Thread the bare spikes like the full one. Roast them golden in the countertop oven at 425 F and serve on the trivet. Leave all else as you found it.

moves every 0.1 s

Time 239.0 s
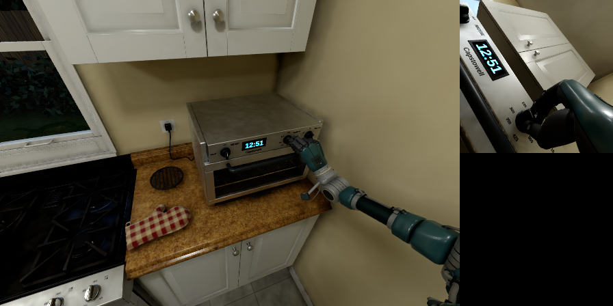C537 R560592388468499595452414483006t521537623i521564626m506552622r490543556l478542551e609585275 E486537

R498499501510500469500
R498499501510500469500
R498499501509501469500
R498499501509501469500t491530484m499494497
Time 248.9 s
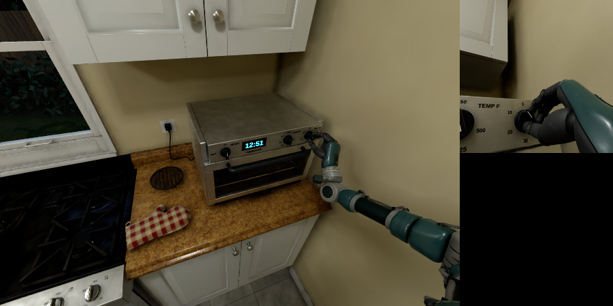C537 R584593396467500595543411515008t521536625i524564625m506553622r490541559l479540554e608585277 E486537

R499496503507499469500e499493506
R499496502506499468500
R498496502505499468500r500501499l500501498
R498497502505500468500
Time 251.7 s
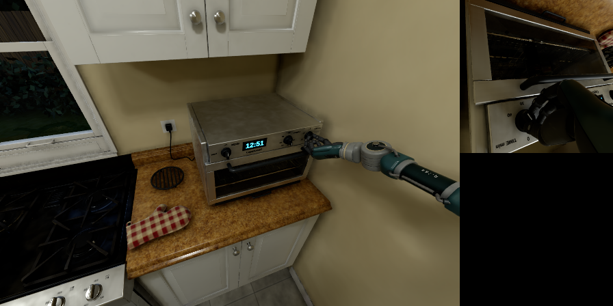C537 R582592396480485597432573497008t519536625i523564625m504552622r490542556l478541551e616564271 E486537

hold
hold
R502501506500502505500t501530487i498486496m501494497
R502500506498502511500t500511497i499495499m500498499
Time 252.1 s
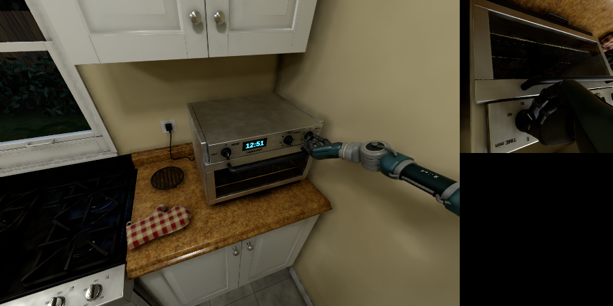C537 R582592396480485597433574498008t518536625i523564625m504553622r490542556l478541551e616564271 E486537

R501500506496502515500t500499500i500501500m499500500
R501499505495503517500t502499500i500502500m499500500
R501498505495502517500t502498500i500503501m500501500
R500498504496502515500t501498500i500504501m501501500
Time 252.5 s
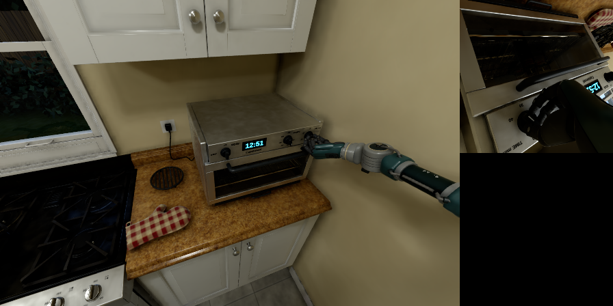C537 R582592396484488598418557494012t519534626i523565624m503557623r490542556l478541551e615564271 E486537

R501498500498501509500t500494500i500507501m501503500r500499501l500499501
R502498495500501504500t498494499i501509501m501506501r500497503l501498503
R504498489t497496499i501509500m501507501r500498506l501498505
R504499483500501501500i501503500m502506501
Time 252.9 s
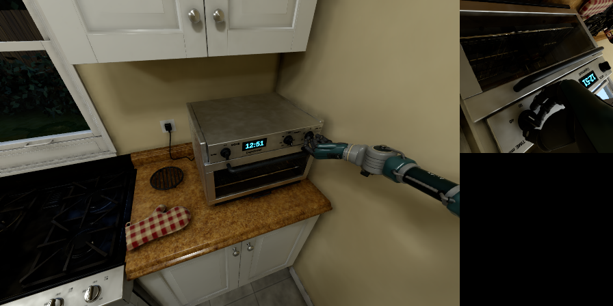C537 R583592394486489598414550494024t518529625i523572625m504562624r490540558l478540553e616563268 E486537

R497498483497500507500i500498500m502502501r500500503
R487498487494499516500i500495501r500500502l500501503
R476498488490498527500t499500500i500494500r500500502l500500504
R468498486487498537500i500495500m500499500r500500502l500500503
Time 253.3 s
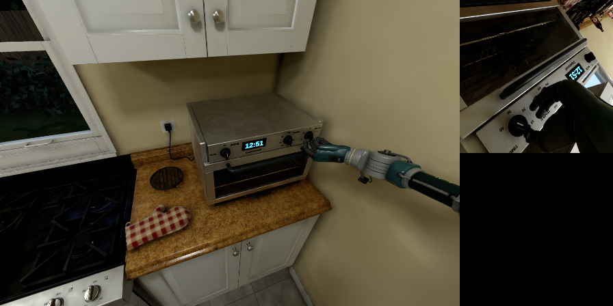C537 R579592389487494599405530490025t516528625i524570626m507565625r490540563l479540558e617561266 E486537

R463498484485497543500i500495500r500500502
R461498482485497546500t500501500r500500502
R461498482485497547500
R461499482485498548500
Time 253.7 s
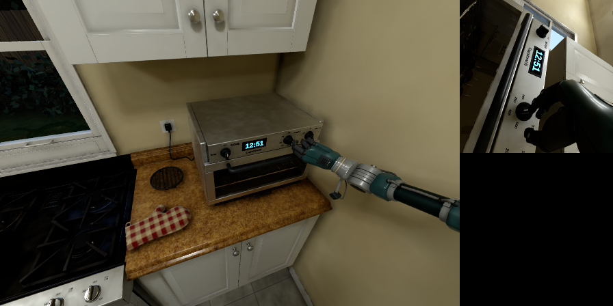C537 R566592383484505599405474486022t515528625i524566626m507565625r490540565l478539559e616564266 E486537

R461500483486497548500e495514512
R461500483488496549500
R461498483490496549500
R461502482490497549500
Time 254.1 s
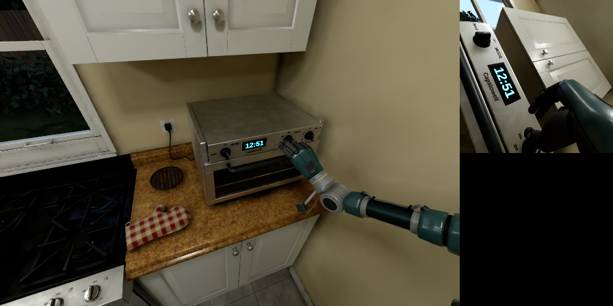C537 R548592376472508596452413493021t515529625i524565626m507565625r490540566l478539559e614571272 E486537

R460501482489499549500
R459501482489500548500
R459500482488501548500
R459500481487501548500e470544519
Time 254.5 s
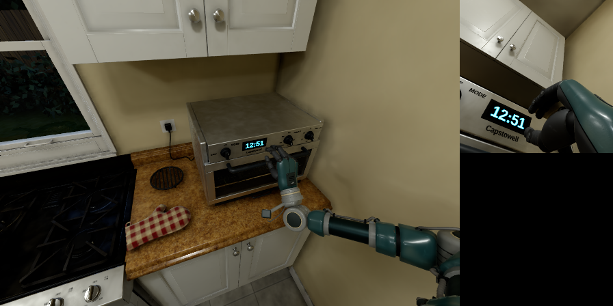C537 R532592369467501595519402508021t515529625i524565626m506565625r490540566l478539559e606588279 E486537

R458499481485501547500e465543519
R458498482484501546500
R459498482484500546500
R460498482484500546500
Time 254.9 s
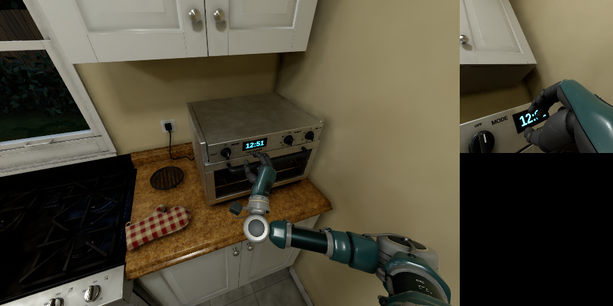C537 R515592362468500595575439526021t515529625i524565626m506565625r490540566l478539559e589606286 E486537

R462499483485500543500e446539509
R466498485487500538500
R475498489490500528500e458526498
R484499492494500518500e469522491
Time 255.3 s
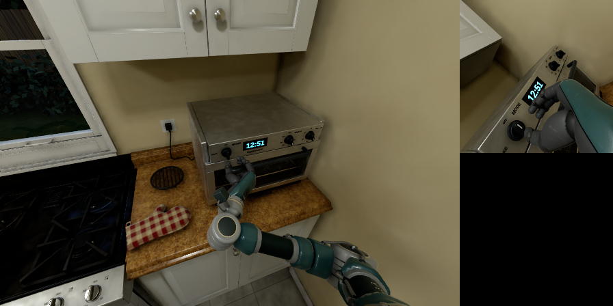C537 R502592357467500595594492532021t515529625i524565626m507565625r490540566l478539559e569621288 E486537

R493500495497500509500e483513492
hold
hold
R499499499
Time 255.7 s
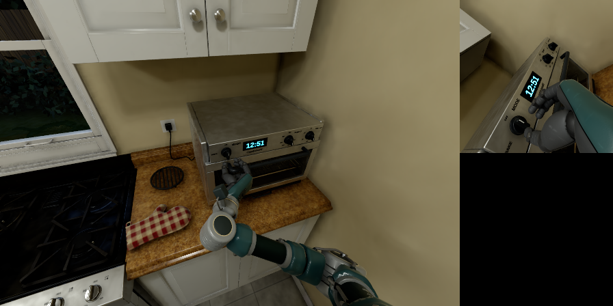C537 R501592356468500595595501532021t515529625i524565626m506565625r490540566l478539559e564624286 E486537

R498499500
R498501509
R499504518
R498504521
